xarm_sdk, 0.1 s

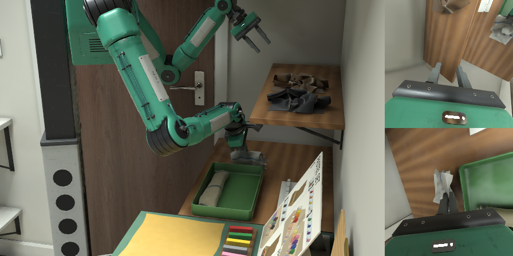R 531 -53 874, 37 28 -89, -34 -85 -41, 3. L 626 120 1234, 63 -24 -74, -70 23 -68, 40. Base. Camera 113 -1744 1629, 12 93 -35, 99 -13 -1
right.set_servo_cartesian([530.8, -52.5, 873.9, -155.1, -12.6, -27.8])
right.set_gripper_position(26)
left.set_servo_cartesian([625.6, 120.3, 1234.0, -137.5, -1.4, -109.6])
left.set_gripper_position(312)
base.move(0.0, 0.0, 0.0)

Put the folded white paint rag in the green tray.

right.set_servo_cartesian([523.1, -69.0, 877.8, -153.6, -12.8, -28.7])
right.set_gripper_position(31)
left.set_servo_cartesian([625.5, 120.3, 1234.0, -137.5, -1.4, -109.6])
base.move(0.0, 0.1, 0.0)
